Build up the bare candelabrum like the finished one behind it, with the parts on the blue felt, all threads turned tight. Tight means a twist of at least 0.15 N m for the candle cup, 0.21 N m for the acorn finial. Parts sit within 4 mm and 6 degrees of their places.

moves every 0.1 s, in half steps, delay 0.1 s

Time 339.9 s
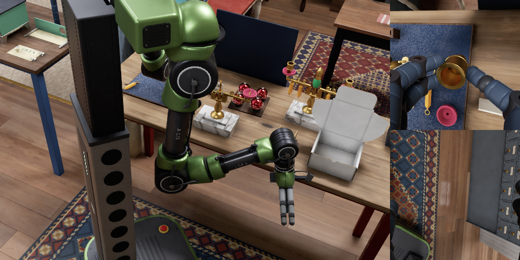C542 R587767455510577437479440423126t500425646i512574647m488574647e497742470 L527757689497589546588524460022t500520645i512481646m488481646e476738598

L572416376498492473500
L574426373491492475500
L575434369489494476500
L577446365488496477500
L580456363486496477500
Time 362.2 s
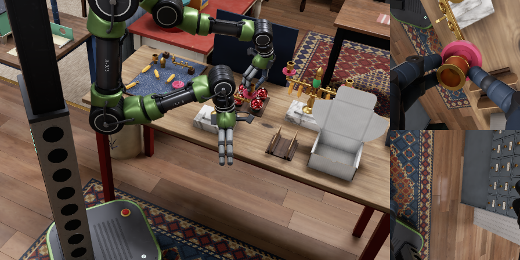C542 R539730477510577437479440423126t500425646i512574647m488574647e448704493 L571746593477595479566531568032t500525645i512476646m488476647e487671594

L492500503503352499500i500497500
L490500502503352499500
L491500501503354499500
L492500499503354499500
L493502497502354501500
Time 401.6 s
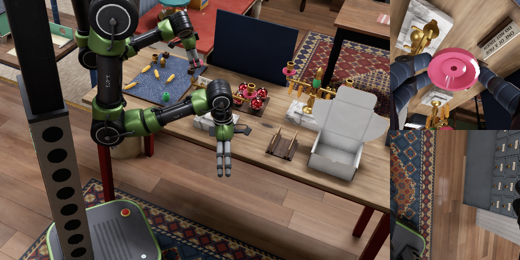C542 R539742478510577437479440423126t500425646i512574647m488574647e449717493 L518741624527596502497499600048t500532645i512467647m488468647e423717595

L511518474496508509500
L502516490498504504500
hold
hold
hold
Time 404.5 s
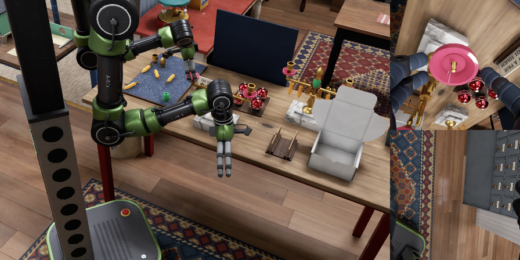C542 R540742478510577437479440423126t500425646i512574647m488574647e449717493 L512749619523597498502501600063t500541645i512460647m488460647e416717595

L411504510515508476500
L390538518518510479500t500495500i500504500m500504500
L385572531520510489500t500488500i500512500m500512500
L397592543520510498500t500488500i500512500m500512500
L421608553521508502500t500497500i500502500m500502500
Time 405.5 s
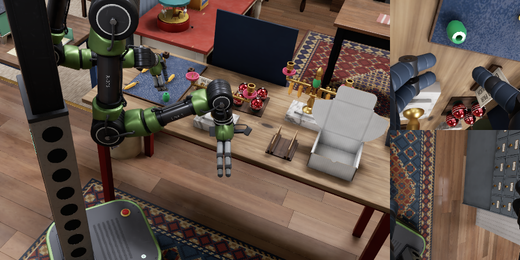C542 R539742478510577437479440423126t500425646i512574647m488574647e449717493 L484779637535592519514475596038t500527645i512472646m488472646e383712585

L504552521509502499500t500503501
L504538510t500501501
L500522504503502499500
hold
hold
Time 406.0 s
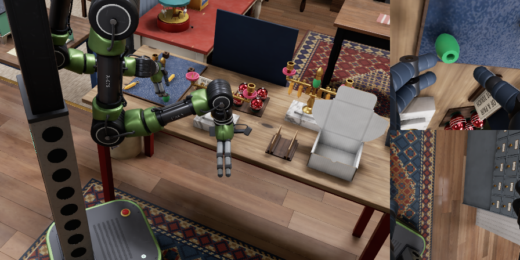C542 R539742478510577437479440423126t500425646i512574647m488574647e449717493 L485787640535591522515471594041t500530646i512472646m488471646e386713585

hold
L498516499
L498530499502498501500
L497544501
L499548502
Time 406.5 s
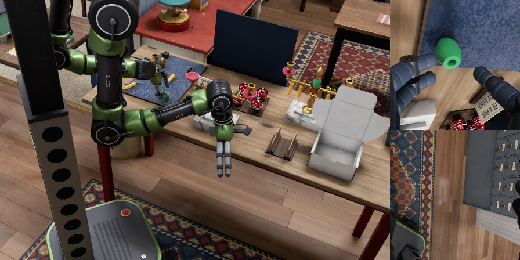C542 R539742478510577437479440423126t500425646i512574647m488574647e449717493 L485791640535591523515470594041t500530646i512472646m488471646e387713586

L498544499
L498534499t500495499i500503500m500504500
L498520499t500494499i500504500
Lt500495500i500504500m500504500
Lt500496500i500504500m500504500
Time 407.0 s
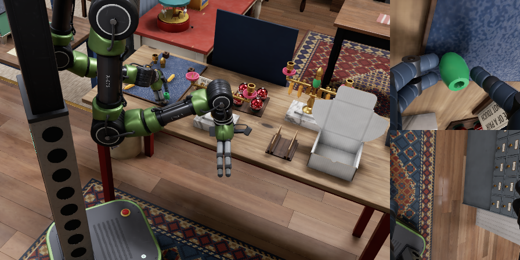C542 R539742478510577437479440423126t500425646i512574647m488574647e449717493 L485797640535591523515470594032t500525645i512475646m488475646e389714586

Lt500496500i500504500m500504500
Lt500496500i500504500m500504500
Lt500501500i500499500m500504500
Lm500504500
Lm500504500
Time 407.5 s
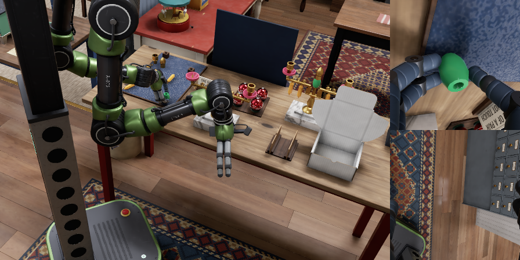C542 R539742478510577437479440423126t500425646i512574647m488574647e449717493 L485797640535591523515470594029t500524646i512476646m488480646e389714586

Lt500496499i500503500m500501500
L500492500t500493498i500505499m500501499
L498476499
L500448496501502498500m500503499
L499422491501504498500t500495499i500505499m500505499
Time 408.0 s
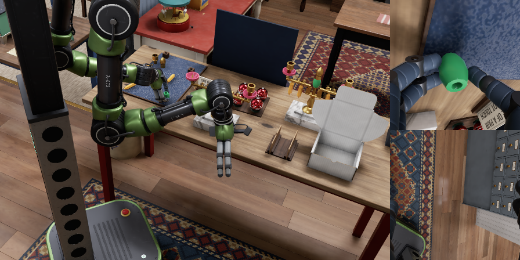C542 R539742478510577437479440423126t500425646i512574647m488574647e449717493 L485793640535591523515470594026t500521645i512477646m488480646e388713586

L503392484500506500500t500494498i500506498m500506498
L507370473500510500500t500493498i500507498m500506498
L516354461500516500500t500492498i500508498m500507498
L524352454500520500500t500491498i500509498m500508498
L536354446500524500500
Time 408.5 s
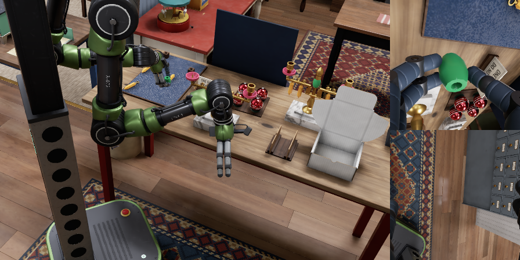C542 R539742478510577437479440423126t500425646i512574647m488574647e449717493 L487765634537591520523470592024t500521645i512477646m488480646e379711586

L548360442500526500500
L566368437500530500500
L580378434500532500500
L596394432500532500500
L613412433498532499500
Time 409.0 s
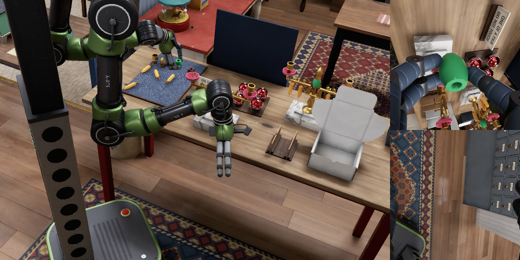C542 R539742478510577437479440423126t500425646i512574647m488574647e449717493 L502737620540591512543469585024t500520645i512478647m488480646e389714593

L628436435498530499500
L640462438498526499500
L639490444500522500500
L631512454500518500500
L610530466501512498500
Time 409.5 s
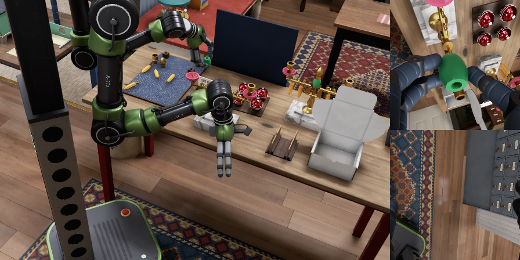C542 R540742478510577437479440423126t500425646i512574647m488574647e449717493 L532729607541591504558470575024t500520645i512478647m488480646e419717594

L584542477499508497500
L556546487
L531540494
L512530498500502500500
Lt500495499i500507498m500506498
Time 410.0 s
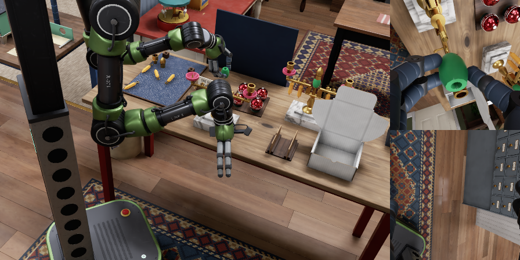C542 R539742478510577437479440423126t500425646i512574647m488574647e448717493 L545737603542591502561470573024t500520645i512478647m488480646e428716594

hold
hold
Li500506498m500505498
hold
hold
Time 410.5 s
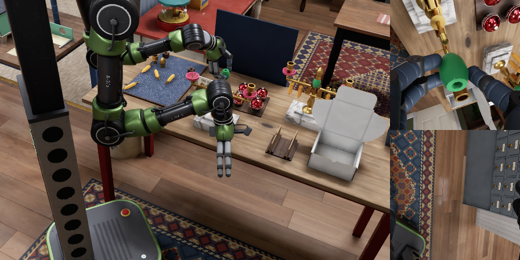C542 R539742478510577437479440423126t500425646i512574647m488574647e448717493 L545738604542591502562470573025t500521645i512478647m488481646e427716594

hold
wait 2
L487504510499500502500
L478506517498500506500
L476514516
L483520510498500506500
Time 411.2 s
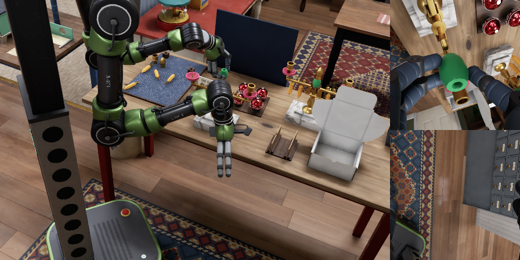C542 R539742478510577437479440423126t500425646i512574647m488574647e448717493 L542739606540592501562472573025t500521645i512478646m488481646e426717594

L491524505
L497524501
L500528500
L498532499
L498536499
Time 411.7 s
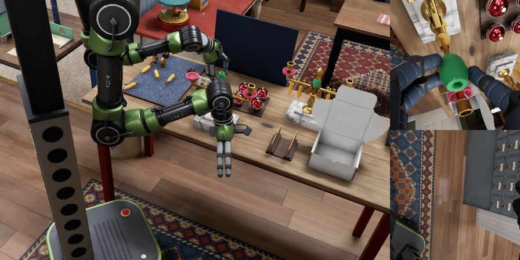C542 R539742477510577437479440423126t500425646i512574647m488574647e448717493 L541745606538592501563474573025t500521645i512478646m488481646e425717594

L497538501
L497540501
L497540501
L498536499
L498530499
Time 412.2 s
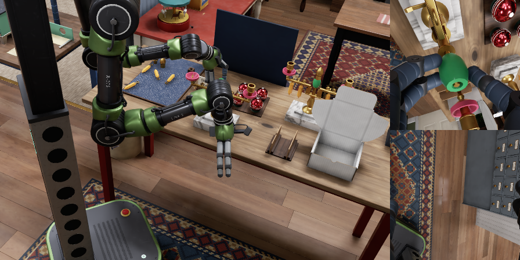C542 R539742478510577437479440423126t500425646i512574647m488574647e448717493 L541753606538592501563473573025t500521645i512478646m488481646e423717594

L498520499
hold
hold
hold
Lt500497499i500503499m500502499
Lt500499500i500500501m500500501
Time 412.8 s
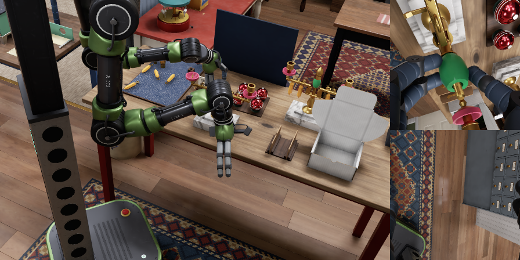C542 R539742478510577437479440423126t500425646i512574647m488574647e448717493 L541755606538592501563473573025t500521645i512478646m488481646e423717594

Lt500501500i500498500m500498500
L498498499t500503500i500497500m500497500
L498482499t500504500i500496500m500496500
L497462503500498500500t500507500i500494500m500493500
L485446520496486498500i500497500
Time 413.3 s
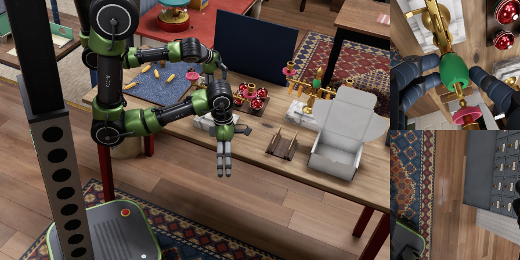C542 R539742478510577437479440423126t500425646i512574647m488574647e449717493 L541753606538592501563473573033t500525646i512474647m488477646e423717594

L471442542493472497500t500501500i500500499m500497500
L448452576486450496500t500499500i500501500
L433468602481430494500i500501500
L420488622475414492500
L416502630473404491500
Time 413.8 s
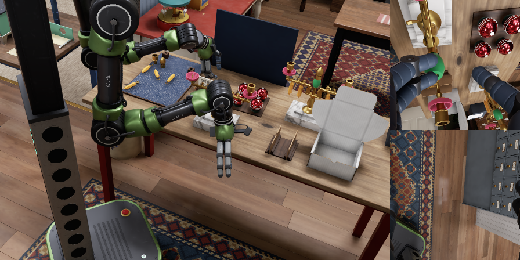C542 R539742477510577437479440423126t500425646i512574647m488574647e448717493 L533743620540592505535480591038t500528646i512473646m488473646e420717595

L416514631471396492500
L416520631469392491500
L418528630467388490500
L417534628466384488500
L417540628467382486500
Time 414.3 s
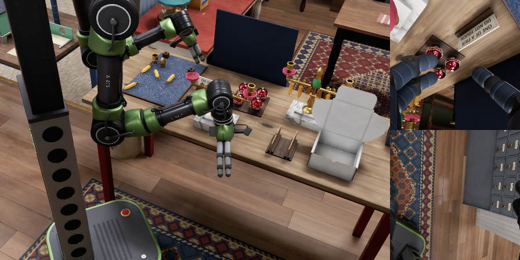C542 R539742478510577437479440423126t500425646i512574647m488574647e449717493 L515746648539591514458503591038t500528646i512473646m488473646e422717598

L420544627468384484500
L420550627468386482500
L421552625469386480500
L420558622472390479500
L421562619474394480500
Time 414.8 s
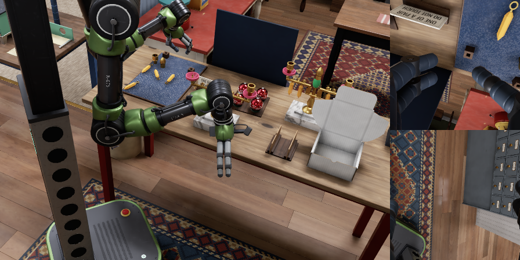C542 R539742478510577437479440423126t500425646i512574647m488574647e448717493 L498756676535591524407529523038t500528646i512473646m488473646e429715607

L425568616472400484500
L429572611471408487500
L435572601471422492500
L446572586474434495500
L458564567479450498500
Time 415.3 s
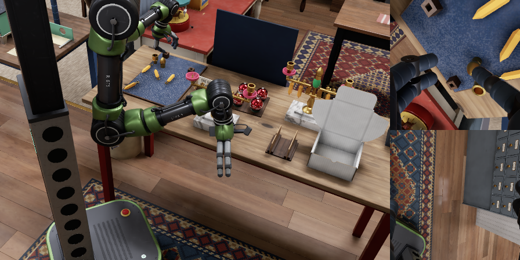C542 R539742478510577437479440423126t500425646i512574647m488574647e448717493 L482772701526593526420536452038t500528646i512473646m488473646e434710626

L469558548485462500500
L479546528489476500500
L488534512494486499500
L494518504498494499500
hold
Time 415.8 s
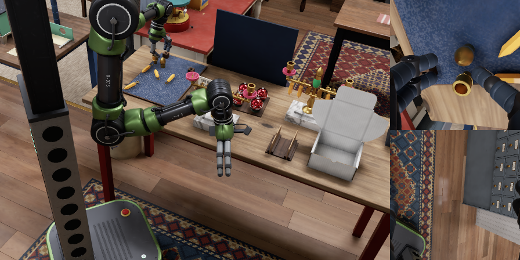C542 R539742478510577437479440423126t500425646i512574647m488574647e448717493 L477783710521595521434530431038t500528646i512473646m488473646e436705636

hold
hold
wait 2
L502502496
hold
hold
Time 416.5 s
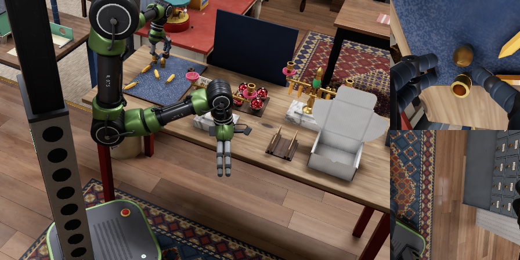C542 R539742478510577437479440423126t500425646i512574647m488574647e448717493 L477783709521595522434530431038t500528646i512473646m488473646e436705636

hold
L501516498
L501532498
L501546498
L500550500
L499546497
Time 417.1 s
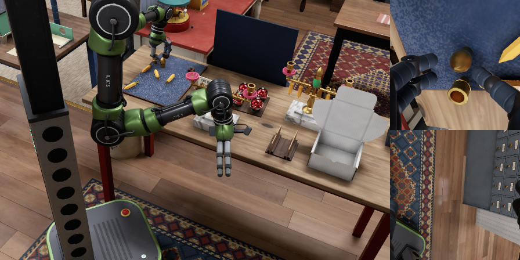C542 R539742478510577437479440423126t500425646i512574647m488574647e448717493 L477789709521595522434530431038t500528646i512473646m488473646e438703638

L499536497t500496500i500504500m500503500
L499522497t500495500m500504500
L500512500t500495500i500505500m500504500
L500504500t500495500i500504500m500504500
Lt500495500i500504500m500504500
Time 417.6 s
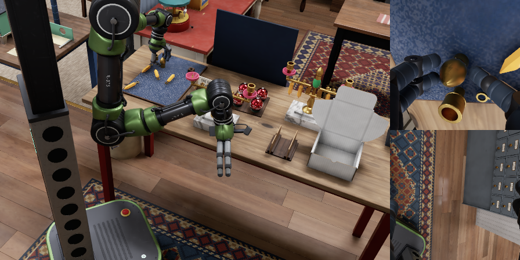C542 R539742478510577437479440423126t500425646i512574647m488574647e448717493 L477795709521595522434530431029t500523646i512477646m488477646e439701640

Lt500495500i500504500m500504500
Lt500500499i500505500m500499500
Lt500496498i500503499m500503499
L499498497t500491497i500505498m500506498
L499484497t500488496i500506497m500507498
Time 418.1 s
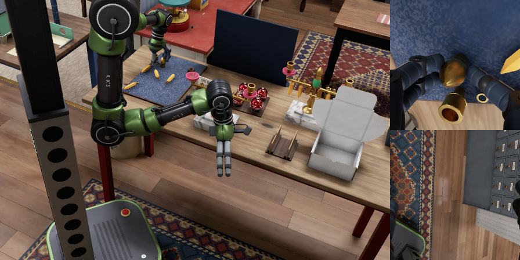C542 R539742478510577437479440423126t500425646i512574647m488574647e448717493 L477795709521595522434530431024t500521645i512480647m488478646e439701640

L502464496500498500500t500491497i500505498m500505498
L509442484500490496500m500506499
L519426467502482490500i500506499
L531410442507472479500t500491497i500507498m500507498
L545402421512466472500t500490497i500508498m500508498
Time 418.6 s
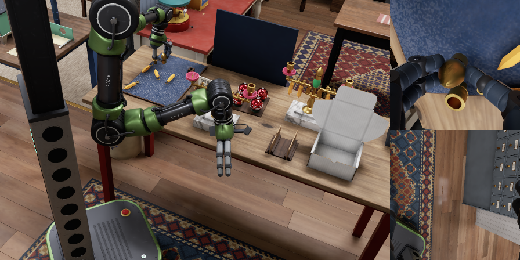C542 R539742478510577437479440423126t500425646i512574647m488574647e448717493 L480784706523594524440533427023t500519645i512480646m488479646e435708631

L553398405509458465500t500489496i500509497m500509497
L560402395501456461500
L563408392490452461500
L569414390480450465500m500508498
L571418389470448468500
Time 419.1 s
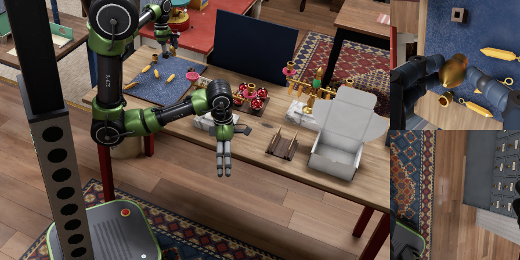C542 R539742478510577437479440423126t500425646i512574647m488574647e448717493 L492763686536586535476545414022t500519645i512480646m488479646e426715611

L573424385464446472500
R498502499 L574430384459446474500
L577434381457444477500
L578440379456442481500
L579444375455442483500
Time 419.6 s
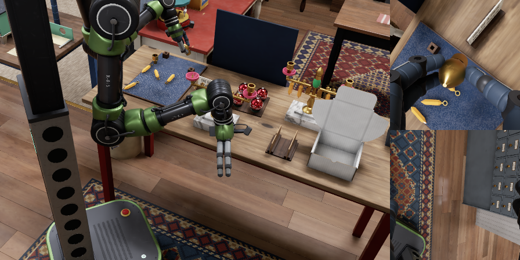C542 R539742478510577437479440423126t500425646i512574647m488574647e448717493 L509746661539588528521521405022t500519645i512480646m488479646e423717603

L580450373456442486500
L580456373458442486500
L583462372461444485500
L584468370462444486500
L584474369466446494500
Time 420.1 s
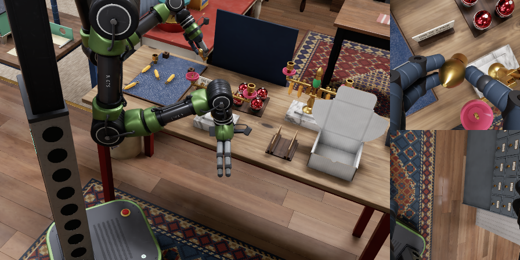C542 R539742478510577437479440423126t500425646i512574647m488574647e448717493 L526736634537591517561490421022t500519645i512480646m488479646e423717599

L584478369466448507500
L590484371471450533500
L591488374478452558500
L587492383486456574500
L576494393496462576500
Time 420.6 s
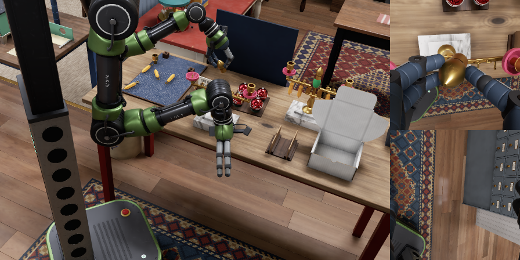C542 R539742478510577437479440423126t500425646i512574647m488574647e448717493 L545733606512599509588494453022t500519645i512480646m488479646e448711598

L560492410502472562500
L544492427505480544500
L526492448505488524500
L514494467504494510500
L507496483
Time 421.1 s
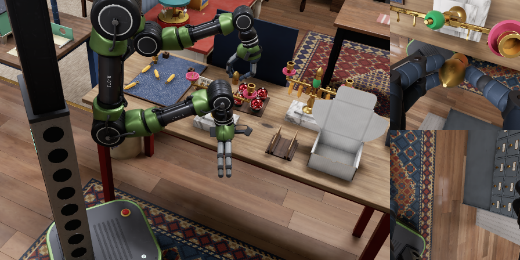C542 R539742477510577437479440423126t500425646i512574647m488574647e448717493 L556731589472596509591530470022t500519645i512480646m488479646e472697592

hold
hold
hold
hold
hold
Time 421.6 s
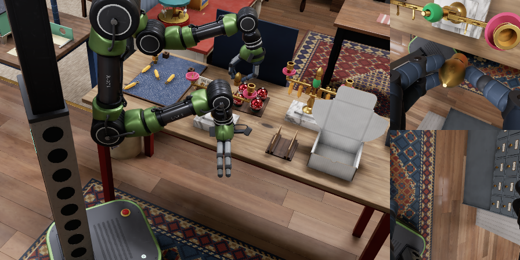C542 R539742478510577437479440423126t500425646i512574647m488574647e448717493 L557731587471595509591530470022t500519645i512480646m488479646e473696591

hold
L495500502
L494500504
hold
hold
hold
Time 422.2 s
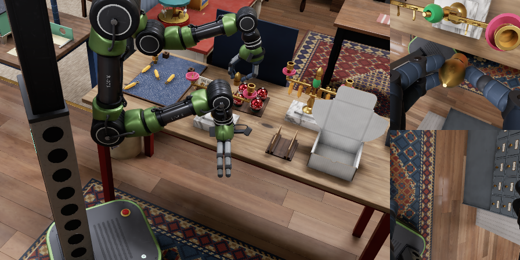C542 R539742477510577437479440423126t500425646i512574647m488574647e448717493 L556731588472595509591530470022t500519645i512480646m488479646e473697592

R497500501
R497490501e504490500 L497490501e506486501
R497476501e504476500 L497476501e506470501
R497462501e504462500 L497462501e506456501
R497464501e504462500 L497462501e504456500
R496476500e504474500 L496476500e504470500
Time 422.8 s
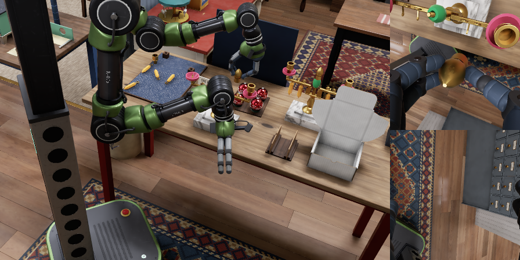C542 R539737478510577437479440423126t500425646i512574647m488574647e448712493 L556726588471595509591530470022t500519645i512480646m488479646e473691592

hold
hold
hold
B498502500
L497498501500498500500 B492510500
L496498500 B482521500
